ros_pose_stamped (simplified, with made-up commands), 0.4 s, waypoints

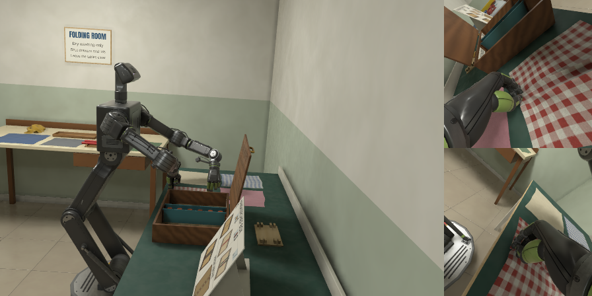R 295 63 13, 0 1 -100, -1 100 1, 0, tips 15 52 118, 22 50 123, 5 35 118, -10 43 56, -22 42 51. L 524 58 14, -1 -1 -100, 0 100 -1, 0, tips 17 -52 121, 24 -64 124, 8 -59 124, -9 -41 57, -21 -41 52. Base. Camera 551 -2043 777, 1 97 -23, 100 0 6
right_pose: {position: {x: 0.2953, y: 0.0627, z: 0.0131}, orientation: {x: -0.004, y: 1.000, z: 0.004, w: 0.001}}
right_gripper: {position: 0.0000}
right_thumb: {thumb_x: 0.0147, thumb_y: 0.0523, thumb_z: 0.1176}
right_index: {index_x: 0.0225, index_y: 0.0499, index_z: 0.1233}
right_middle: {middle_x: 0.0046, middle_y: 0.0348, middle_z: 0.1181}
right_ring: {ring_x: -0.0101, ring_y: 0.0427, ring_z: 0.0558}
right_little: {little_x: -0.0219, little_y: 0.0420, little_z: 0.0508}
left_pose: {position: {x: 0.5241, y: 0.0579, z: 0.0142}, orientation: {x: 0.000, y: -1.000, z: 0.003, w: 0.004}}
left_gripper: {position: 0.0000}
left_thumb: {thumb_x: 0.0170, thumb_y: -0.0522, thumb_z: 0.1214}
left_index: {index_x: 0.0237, index_y: -0.0643, index_z: 0.1244}
left_middle: {middle_x: 0.0077, middle_y: -0.0588, middle_z: 0.1242}
left_ring: {ring_x: -0.0095, ring_y: -0.0414, ring_z: 0.0572}
left_little: {little_x: -0.0215, little_y: -0.0412, little_z: 0.0518}
base: {forward: 0.0000, left: 0.0000, turn_left: 0.000}

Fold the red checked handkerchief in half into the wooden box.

right_pose: {position: {x: 0.2954, y: 0.0630, z: 0.0223}, orientation: {x: -0.003, y: 1.000, z: 0.004, w: 0.001}}
right_thumb: {thumb_x: 0.0175, thumb_y: 0.0552, thumb_z: 0.1170}
right_index: {index_x: 0.0211, index_y: 0.0439, index_z: 0.1216}
right_middle: {middle_x: 0.0047, middle_y: 0.0361, middle_z: 0.1195}
right_ring: {ring_x: -0.0102, ring_y: 0.0429, ring_z: 0.0556}
right_little: {little_x: -0.0215, little_y: 0.0420, little_z: 0.0507}
left_pose: {position: {x: 0.5242, y: 0.0583, z: 0.0230}, orientation: {x: -0.001, y: -1.000, z: 0.002, w: 0.004}}
left_thumb: {thumb_x: 0.0177, thumb_y: -0.0649, thumb_z: 0.1155}
left_index: {index_x: 0.0227, index_y: -0.0563, index_z: 0.1226}
left_middle: {middle_x: 0.0054, middle_y: -0.0509, middle_z: 0.1213}
left_ring: {ring_x: -0.0105, ring_y: -0.0423, ring_z: 0.0555}
left_little: {little_x: -0.0214, little_y: -0.0420, little_z: 0.0503}
base: {forward: -0.0001, left: 0.0000, turn_left: 0.000}
